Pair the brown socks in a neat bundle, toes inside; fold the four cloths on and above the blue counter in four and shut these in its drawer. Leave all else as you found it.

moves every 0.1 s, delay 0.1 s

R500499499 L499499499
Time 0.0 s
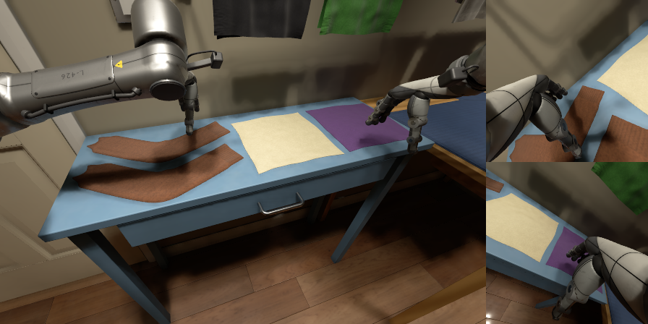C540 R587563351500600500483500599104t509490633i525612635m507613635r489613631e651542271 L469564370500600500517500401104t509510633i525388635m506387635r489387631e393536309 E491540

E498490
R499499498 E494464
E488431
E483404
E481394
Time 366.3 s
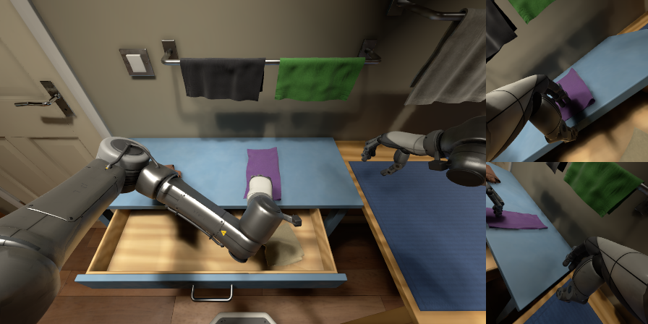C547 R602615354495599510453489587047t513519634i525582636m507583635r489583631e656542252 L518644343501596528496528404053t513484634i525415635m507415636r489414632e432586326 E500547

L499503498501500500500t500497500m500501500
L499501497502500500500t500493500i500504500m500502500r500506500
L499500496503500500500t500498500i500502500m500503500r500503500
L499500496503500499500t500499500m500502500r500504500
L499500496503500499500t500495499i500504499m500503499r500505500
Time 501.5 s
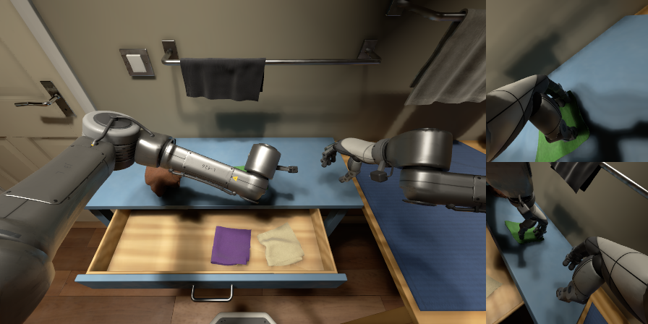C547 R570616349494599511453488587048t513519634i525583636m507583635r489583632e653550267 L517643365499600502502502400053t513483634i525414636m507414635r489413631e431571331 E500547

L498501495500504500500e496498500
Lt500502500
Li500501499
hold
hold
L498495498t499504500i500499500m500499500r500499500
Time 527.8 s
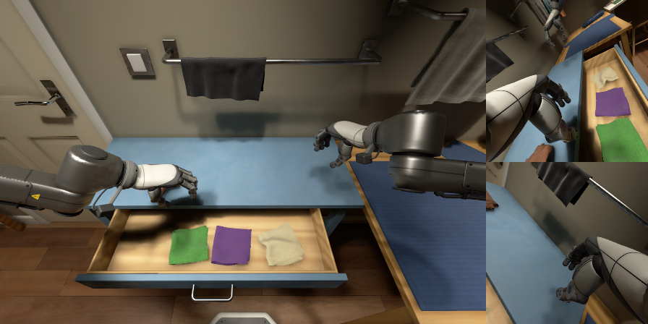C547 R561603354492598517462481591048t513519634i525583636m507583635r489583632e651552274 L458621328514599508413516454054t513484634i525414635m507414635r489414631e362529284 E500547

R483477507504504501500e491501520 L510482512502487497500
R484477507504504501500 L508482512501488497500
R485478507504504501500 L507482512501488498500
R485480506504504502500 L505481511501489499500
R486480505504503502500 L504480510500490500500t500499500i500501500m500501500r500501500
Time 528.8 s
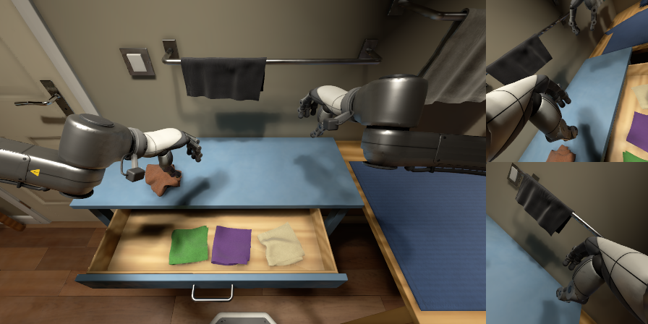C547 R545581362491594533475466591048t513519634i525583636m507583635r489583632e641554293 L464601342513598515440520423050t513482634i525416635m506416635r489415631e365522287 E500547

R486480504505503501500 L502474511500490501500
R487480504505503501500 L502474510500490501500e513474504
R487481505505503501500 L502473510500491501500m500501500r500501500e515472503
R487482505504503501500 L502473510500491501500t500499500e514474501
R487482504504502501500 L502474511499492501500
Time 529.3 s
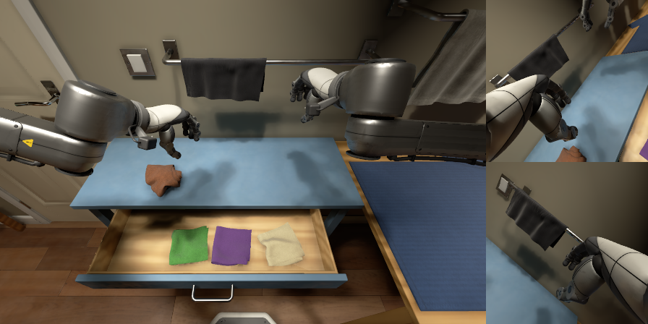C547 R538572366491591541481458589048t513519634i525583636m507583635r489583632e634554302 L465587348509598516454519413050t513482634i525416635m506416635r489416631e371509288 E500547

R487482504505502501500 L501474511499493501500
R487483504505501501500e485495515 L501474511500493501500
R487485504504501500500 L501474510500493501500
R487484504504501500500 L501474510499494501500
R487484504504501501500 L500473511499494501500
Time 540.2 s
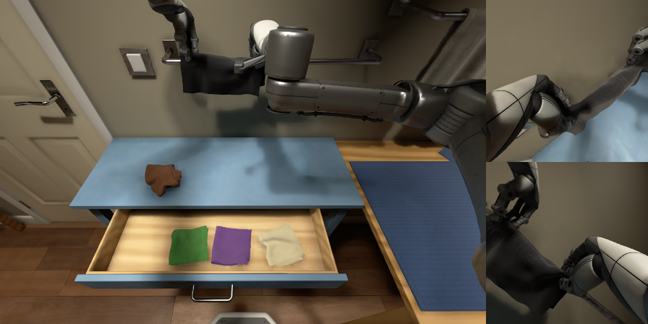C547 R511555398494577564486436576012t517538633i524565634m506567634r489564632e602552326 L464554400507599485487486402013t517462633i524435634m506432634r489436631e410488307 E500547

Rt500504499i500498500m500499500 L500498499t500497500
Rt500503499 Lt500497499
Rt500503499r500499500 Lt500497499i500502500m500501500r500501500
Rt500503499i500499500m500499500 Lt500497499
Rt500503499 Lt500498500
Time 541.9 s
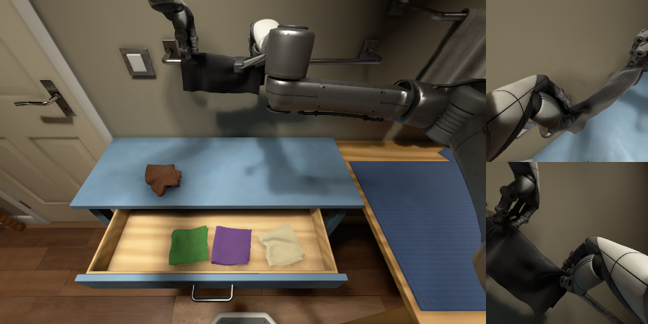C547 R511554397494577564486436575006t517541632i524562635m506565634r489561631e602551326 L464553400507599485487486402006t517459633i525437634m506436634r489439631e410488307 E500547

Rt500502500 Lt500497499
Rt499502500 Lt500497499
Ri500498499m500499500 Lt500497499
Rt500503499 Lt500497499
Rt500503499 Lt500497499
Rt500503499 Lt500497499
Rt500503499 Lt500497499
Rt500503499 Lt500497499
Rt500503499 Lt500497499
R500500500t500505499i500497500m500499500 Lt500495499i499504499m500501500
Rt500505499 L500500499t500495499
R500499499t500506499i500497499r500499500 Lt500495499
Rt500506499i499496499m500498500r500498500 L500500499t500495498i500505499m500501500r500501500
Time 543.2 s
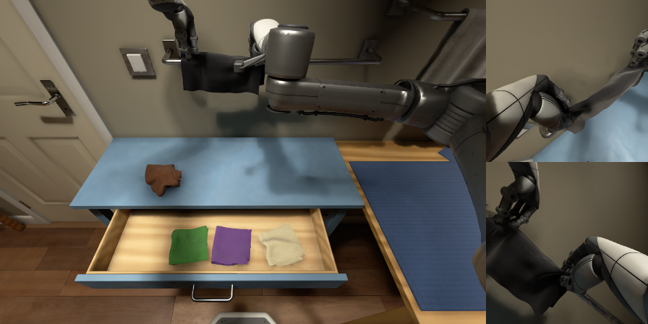C547 R511554397494577564486436575003t517543633i525561635m506563634r489561631e602551326 L464553401507599485487486402003t518457632i524438634m506437634r489440631e410488307 E500547

Rt500506498 L500500499t500495498
Rt500506498 Lt500495499
R501499499t500506498i500496499m500498500r499498500 L500500499t500495499m500501500
Rt500506498 L500499499t500495499i499504499r500501500
Rt500506498m500498499r500499500 Lt500494498m500502500
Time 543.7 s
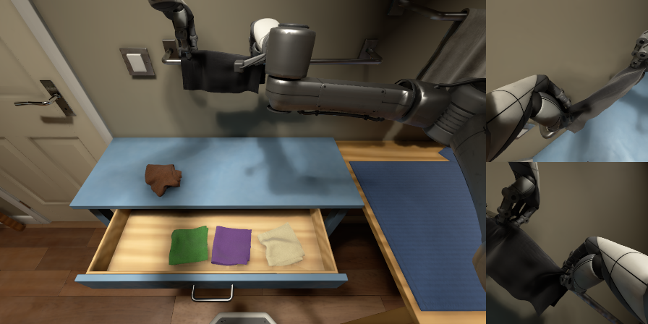C547 R511554397494577564486436576001t518544633i524560635m506562635r489558632e603551326 L464553401507599485487486402001t518456633i525440635m506437634r489441631e410488307 E500547

R500499499t500507498i499496499m500498499r500499500 Lt500494498i499504499r500501500
Rt500507498 L500499498t500494498r500501500
Rt500507498 Lt500494498i500505498
R500498499t500507497i500495498m500498499 L501499499t500494498r500501500
R500498498t500507497 Lt500494498
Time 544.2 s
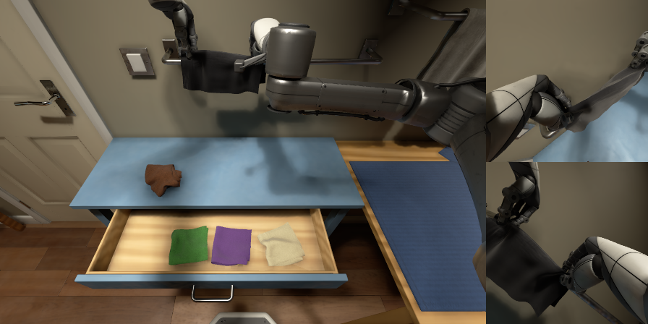C547 R511553397494577564486436576000t518544633i524560635m506561634r488557632e603551325 L464552400507599485487486402000t518455633i525440634m506438635r489442631e410487307 E500547

Rt500507498 L500499499t500494498i499504499
Rt500507498m500498500 Lt500494498
Rt500507498 L500498498t500494498
Rt500507498 Lt500494498m500502499
Rt500507497r500499500 Lt500494498
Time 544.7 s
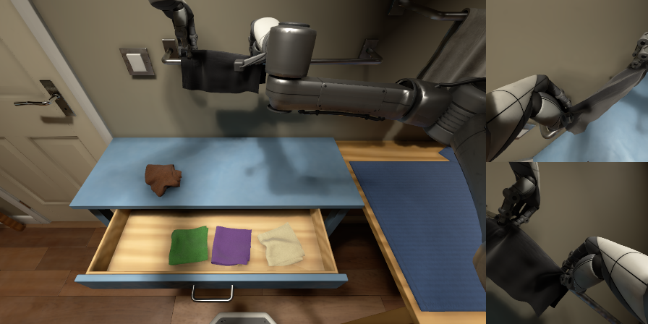C547 R511553396494577564486436576000t518544633i525559635m507561635r488557632e603551325 L464552400507599485487486402000t518455633i525440635m506439634r489443631e410487307 E500547

Rt500507497m500498499 Lt500494498
Rt500507498 Lt500494498m500501500
Rt500507498 Lt500494498
Rt500507498 Lt500494498r500501500
Rt500507497 Lt500494498i499505498
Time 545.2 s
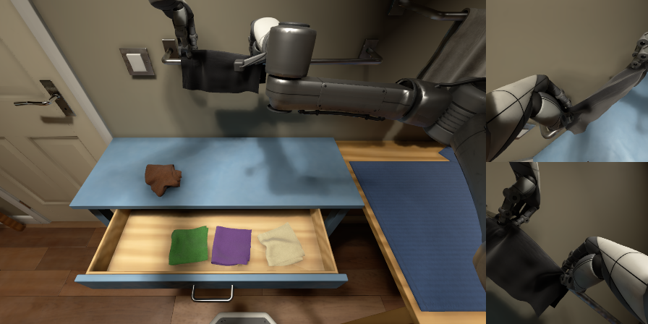C547 R511553396494577564486436576000t518545633i525560635m507561635r488556632e603551325 L464552400507599485487486402000t518455633i525440635m506439634r489443631e410487307 E500547

Rt500507497 Lt500494498
Rt500507497 Lt500494498
Rt500507498 Lt500494498
Rt500507498 Lt500494498
Rt500507498 Lt500494498
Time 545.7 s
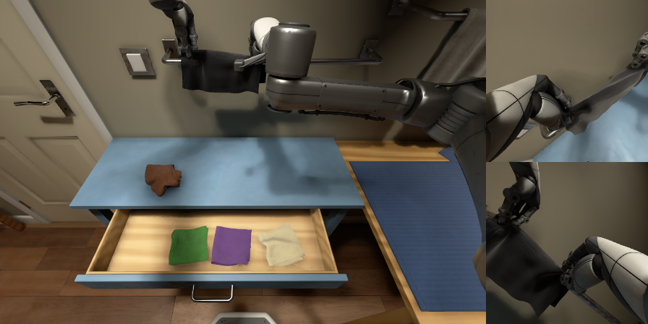C547 R511553396494577564486436576000t518545633i525559635m507560635r488556632e603551325 L464552400507599485487486402000t518455633i524440635m506439634r489443631e410487307 E500547

Rt500507497 Lt500494498
Rt500507497 Lt500494498
Rt500507497 Lt500494498
Rt500507498 Lt500494498
Rt500507498 Lt500494498
R500497498t500507498 L500498498501500500500t500494498
R500496498499500500500t500507497 L500496497503500500500t500494498
R500494497t500507497 L500494496504500500500t500494498
R500492496t500507498 L500493495505500500500t500494498
R500491496499499500500t500507498 L500492495505500501500t500494498e500493494
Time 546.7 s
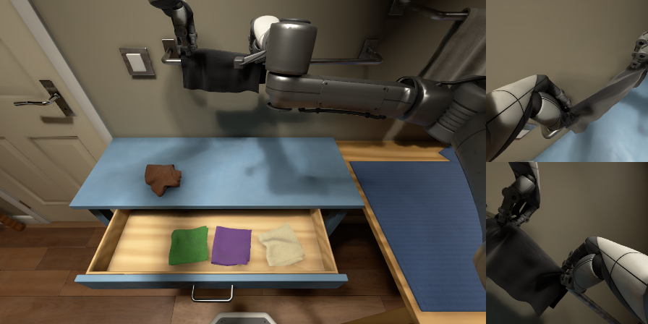C547 R511552396494577563486437576000t518545633i525559635m507560634r488556632e602550325 L464551400507599488487489401000t518455633i524440635m506440634r489443631e409486305 E500547

R500491496t500507498 L500491495506500501500t500494498
R501491496499500500500t500507497 L501491494506500500500t500494498
R500492496498500500500t500507497 L500491494506500500500t500494498
R500491496t500507497 L500491494506500500500t500494498
R500491496499500500500t500507498 L500491494506500500500t500494498
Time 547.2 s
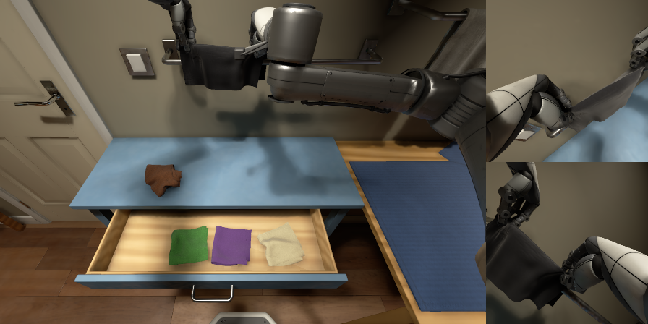C547 R511548395494579561485438577000t518545633i525560635m507560634r488556632e602547325 L464547398506600499487499401000t518455633i524440635m506440634r489444631e407482300 E500547

R500491496499500500500t500507498 L500492495506500500500t500494498
R500492496t500507498 L500493495505500500500t500494498
R500494497499500500500t500507497 L500495495504500500500t500494498
R500496498t500507497 L501496496503500500500t500494498
R500497498t500507497 Lt500494498
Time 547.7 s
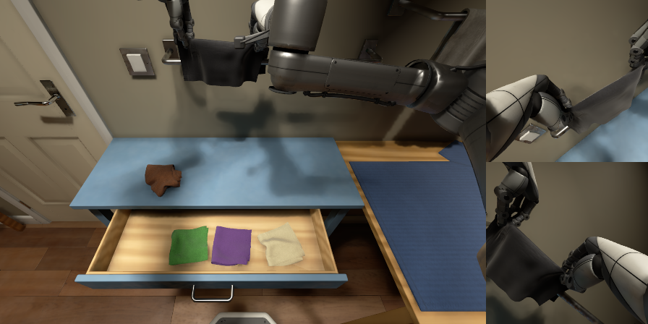C547 R511545393494580560485440579000t518545633i525560635m507560634r488556632e602544326 L464543397506599508487509401000t518455633i524440635m506440634r489444631e405480296 E500547

Rt500507498 L500498499t500494498
Rt500507498 Lt500494498
Rt500507498 Lt500494498
Rt500507497 Lt500494498
Rt500507497 Lt500494498
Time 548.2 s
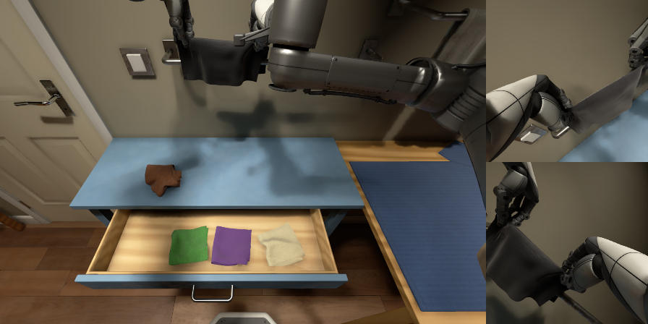C547 R511544393494580559485440579000t518545633i525560635m507560634r488556632e602544326 L464543397506599509487510401000t518455633i524440635m506440634r489444631e404479295 E500547

Rt500507497 Lt500494498
Rt500507498 Lt500494498
Rt500507498 Lt500494498
Rt500507498 Lt500494498
Rt500507497 Lt500494498
Rt500507497 Lt500494498
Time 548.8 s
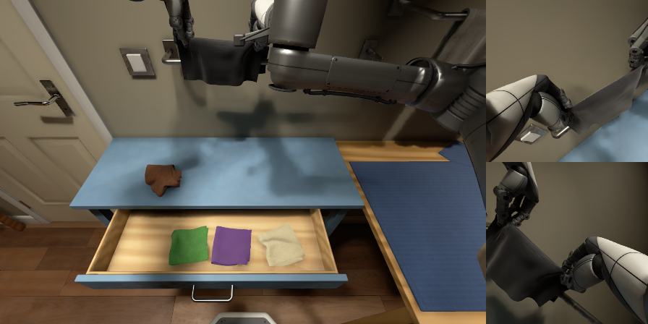C547 R511544393494580559485440579000t518545633i525560635m507560634r488556632e602544326 L464543397506599509487510401000t518455633i524440635m506440634r489444631e404479295 E500547

Rt500507497 Lt500494498
Rt500507498 Lt500494498
R501497498t500507498 L501498497501500500500t500494498
R501494497t500507498 L501494496502500500500t500494498e502497498
R500490496499500500500t500507497 L500490494504500500500t500494498e500495495
R500486495t500507497 L500488492506500500500t500494498
R500484494499500500500t500507497 L500486490507500500500t500494498
R500484493498500500500t500507498e499486499 L500486489507500500500t500494498
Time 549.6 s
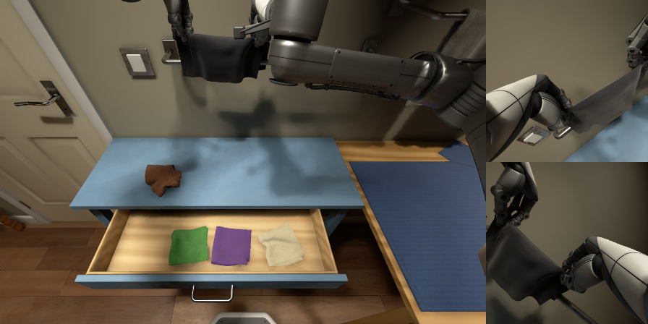C547 R511541392494581559485441579000t518545633i525560635m507560634r488556632e602541325 L465540395506599515487516402000t518455633i524440635m506440634r489444631e403477292 E500547

R500484492498500500500t500507498 L500486489507500500500t500494498e486506495
R500484491498500500500t500507498 L500486488508500500500t500494498e483509497
R500485492t500507497 L500487488508500500500t500494498
R500488491499500500500t500507497 L500490488507500500500t500494498
R501491490499500500500t500507497 L501492487507500500500t500494498
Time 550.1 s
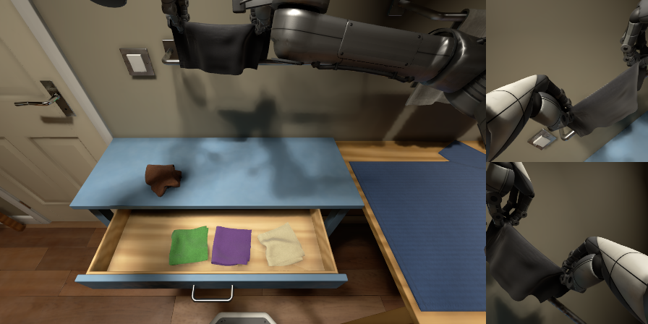C547 R511533389494583556485444581000t518545633i525560635m507560634r488556632e602534325 L465533390505596529487529405000t518455633i524440635m506439634r489444631e396479288 E500547

R501493489498500500500t500507498 L501495486507500500500t500494498
R501495489t500507498 L501496485507500500500t500494498
R501495488499500500500t500507498 L500497485507500500500t500494498
R501496486t500507497 L501497484507500500500t500494498
R501496485499500500500t500507497 L501497483507500500500t500494498
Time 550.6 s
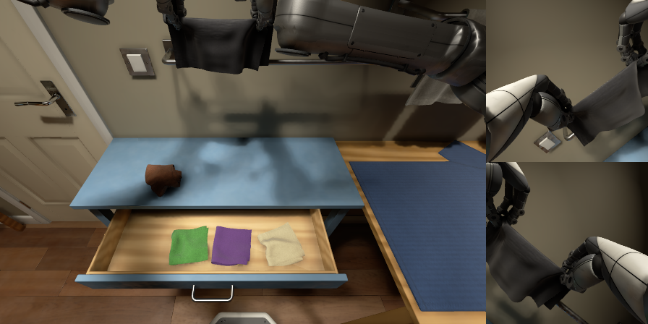C547 R511530384493584554485445582000t518545633i525560635m507560634r488556632e602532324 L465530384505591541487541410000t518455633i524440635m506439634r489444631e389482284 E500547

R502496485t500507497 L502497483506500500500t500494498
R502497486499500500500t500507498 L502498484505500500500t500494498e495503496
R502497488499500500500t500507498 L502498486504500500500t500494498e497501497
R502498490t500507498 L502498489503500500500t500494498e497501498
R502499492499500500500t500507497 L502499491t500494498
